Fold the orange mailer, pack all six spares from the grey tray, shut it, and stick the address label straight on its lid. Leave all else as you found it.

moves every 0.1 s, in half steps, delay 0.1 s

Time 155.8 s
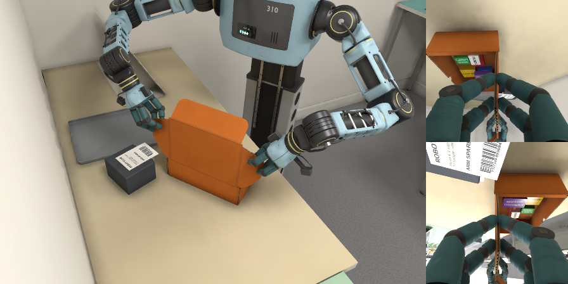C541 R462670467551580468548504587000t519495630i519508630m481506630r481494630e429619561 L535669427446580527451496413000t519505630i519492630m481494631r481506630e627640455

hold
hold
hold
hold
hold
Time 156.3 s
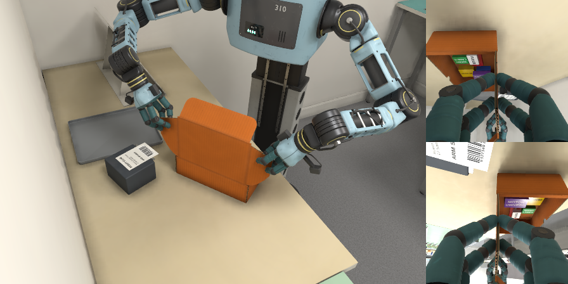C541 R467670468552580469548503588000t519495630i519508630m481506630r481494630e434619562 L539669427446580527451497413000t519505630i519492630m481494631r481506630e631640456

hold
hold
hold
hold
R507498496501512498500 L507500494502488499500
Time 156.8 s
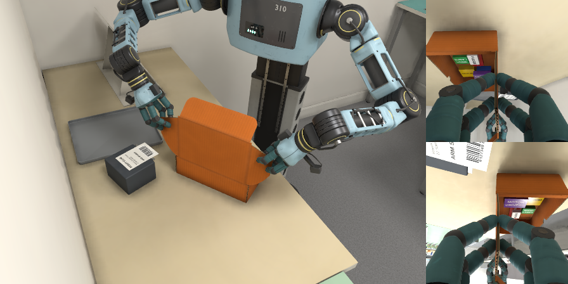C541 R467670469551580469548503588000t519495630i519508630m481506630r481494630e434619562 L540669428446580527451496413000t519505630i519492630m481494631r481506630e631640457

R516498492501528498500 L512500491504476499500
R521498494503548497500 L514500496504456499500
R521498503501564498500 L512500507502438499500
R523500510499578498500 L505500519502422499500
R528500511498588499500 L499502527500412500500
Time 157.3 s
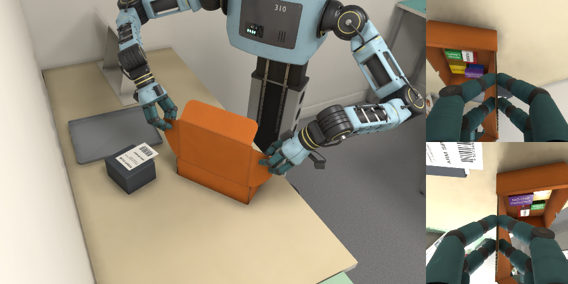C541 R469669467543580458568502573000t519495630i519507630m481506630r481494630e434618565 L541669427442580515472498404000t518505630i519493630m481494631r481506630e636639459

R533500508498594499500 L493502529502406501500
R536502503497596497500 L487502528501404504500e514526538
R538502494497596497500 L478504526501404504500i500533477r500468477
R536502488497594497500 L473504524501404504500
R535500483495590497500 L470502520501408504500
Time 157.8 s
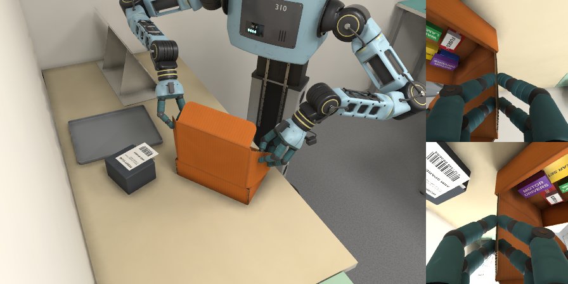C541 R475670469508580441599502515000t519495630i519507630m481506630r481494630e435620568 L540669432445580476537498407000t518505630i519493630m481494631r481506630e641643467

R532500479495586497500 L467502517502412506500
R527498478496576499500 L468500512499424504500
R524498479496566499500 L471500509499434504500
R517498485496548501500 L479500507499452502500
R512498491498532501500 L485500506499468502500
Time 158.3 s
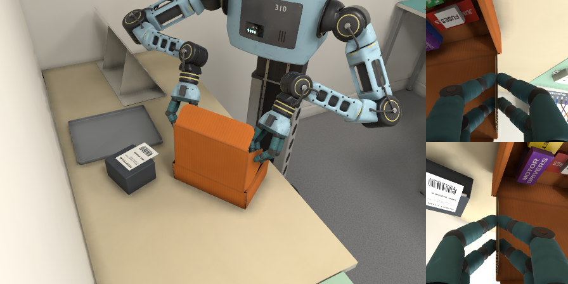C541 R479670465482579442595500470000t519495630i519507630m481506631r481494630e439630556 L535669434460579454575499433000t518505630i519493630m481494631r481506630e628653469

R507498496498518501500 L493500504501482502500
hold
hold
hold
hold
R496500507500486500500t500512493i500482490m500480489r500517490 L508502500498514501500t500487493i500518490m500520488r500482490
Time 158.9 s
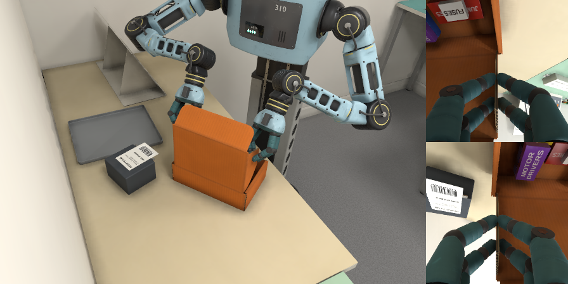C541 R480670464475579444592501460000t519495630i519507630m481506631r481494630e441633550 L533669434465579450581500442000t518505630i519493630m481494631r481506630e622657470

R489500513500468500500t500499500i500499500m500501500r500501500 L515502496498532501500t500501500i500500499m500501500r500501500e549478500
R477500514500440500500t500498500i500502500m500502500r500498500 L524502488500558500500t500502500i500498500m500498500r500502500e580454491
R467498515500418500500t500497500i500504500m500504500r500496500 L529500478500580500500t500504500i500496500m500496500r500504500e594432482
R455494512500404500500t500490500i500511500m500511500r500490500 L533494467499596498500t500510500i500489501m500489500r500510500e596414471
R449482511500402500500t500476500i500524500m500524500r500475500 L536482462500600500500t500524500i500477501m500476499r500524500e580410465
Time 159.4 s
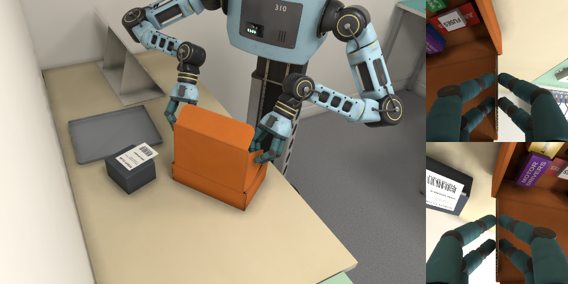C541 R477670466493580440600501490004t519491630i519510630m481510631r481490630e436624563 L536670433452580463560499420004t518509631i519489630m481490631r481510630e636648468

R446452524498416501500t500461498i500533501m500532500r500467501 L549452467501584502500t500537499i500468501m500468500r500532501
R446426537499438496500t500467499i500531500m500532499r500468500 L559426474503562503500t500533500i500468500m500468500r500532500
R446418537510470483500t500481500i500521500m500522500r500479500 L559418474521530501500t500519500i500479500
R449426528526498466500t500494501 L549424473542504495500i500489499
R457450503541524450500m500505500 L524448467563476490500
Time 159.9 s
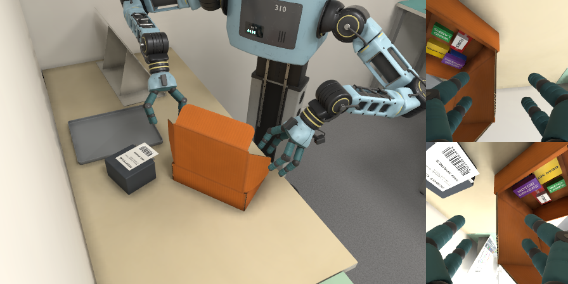C541 R468660471522581445594498534081t519450630i519547631m481547631r481453631e433612575 L546661427441580491520503402081t518550631i519453632m481453632r481547631e645633462

R468474481553542441500 L503472462577458486500
R477492467558554435500e497512424 L488492462584446482500
R480500464561560434500 L482500463586440480500
R481502466562564436500 L481502466586438480500
R481502468561562439500 L481504466584438480500
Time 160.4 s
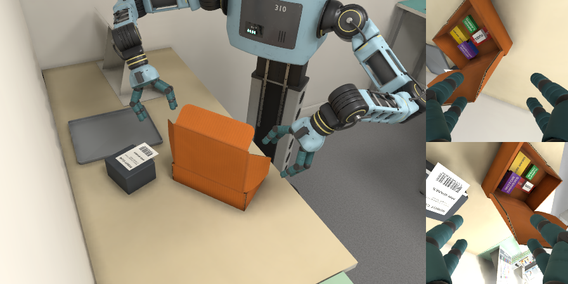C541 R462657467542583464589454497084t519449631i519550631m481550631r481450631e433614562 L546657420448584518548546425084t518550631i519450631m481450631r481549631e631635453

R482504470557560442500 L481504468578440482500
R484506469552554447500 L482506470572446483500
R485506475544546455500 L485506475560454484500
R489504480534536464500 L489504482548464487500
R493502489523524477500 L494502491531476492500
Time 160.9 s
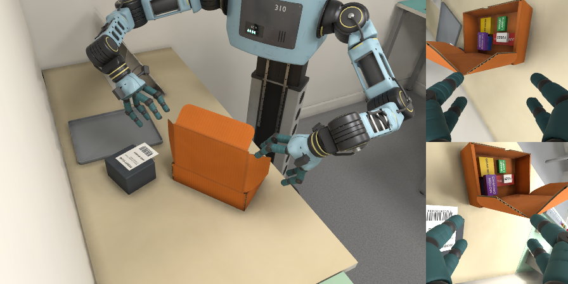C541 R458658462560576475558437449084t519449631i519550631m481550631r481450631e435617552 L542658414447576538574564477084t518550631i519450631m481450631r481549631e620636449

hold
L500500500
hold
hold
hold
